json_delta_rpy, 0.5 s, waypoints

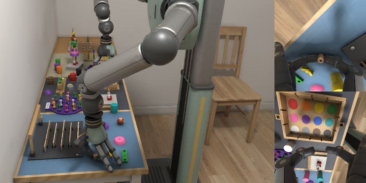R 335 -170 112, 0 0 -100, -98 -18 0, 23, tips 0 -21 129, 23 101 131, 0 19 130, -23 101 131. L 406 425 4, -4 4 -100, 71 -70 -6, 10, tips 0 16 129, 23 -94 136, 0 -12 130, -23 -96 135. Base. Camera 421 1310 723, -16 -88 -44, -99 15 5

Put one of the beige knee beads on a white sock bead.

{"right": {"position": {"x": 0.0, "y": -0.1, "z": 0.0}, "rotation": {"roll": 0.1, "pitch": 0.0, "yaw": 0.0}, "thumb": {"thumb_x": 0.0, "thumb_y": 0.0, "thumb_z": -0.7}, "index": {"index_x": 0.0, "index_y": 3.0, "index_z": -3.0}, "middle": {"middle_x": 0.0, "middle_y": -0.7, "middle_z": -0.3}, "ring": {"ring_x": 0.0, "ring_y": 2.3, "ring_z": -2.3}}, "left": {"position": {"x": -2.0, "y": -12.0, "z": 35.8}, "rotation": {"roll": 0.0, "pitch": -0.1, "yaw": 0.0}, "grip": 0.00, "thumb": {"thumb_x": 0.0, "thumb_y": -3.7, "thumb_z": -1.5}, "index": {"index_x": 0.0, "index_y": 5.2, "index_z": 3.3}, "middle": {"middle_x": 0.0, "middle_y": 6.1, "middle_z": -2.2}, "ring": {"ring_x": 0.0, "ring_y": 11.7, "ring_z": 7.9}}, "base": {"forward": 0.1, "left": 0.1, "turn_left": 0.0}}
